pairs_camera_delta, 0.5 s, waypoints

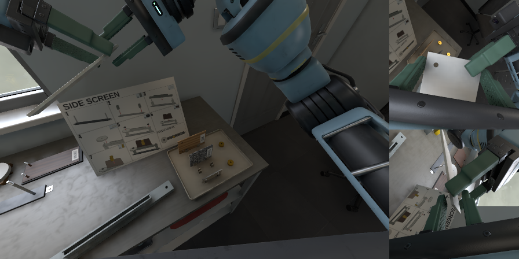R -147 -140 256, -84 49 24, -53 -63 -57, 26. L -177 -139 266, 71 20 68, 66 13 -74, 90. Base. Head -4 47. Camera 559, 0 -69 -73

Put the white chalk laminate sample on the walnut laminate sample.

R: position x=+54 y=-27 z=-6 rotation rx=-2.9 ry=+3.1 rz=+0.5 | L: position x=-1 y=+0 z=+0 rotation rx=+0.0 ry=-0.5 rz=-0.5 grip=-13 | base forward=+0 left=+0 turn_left=+0.0
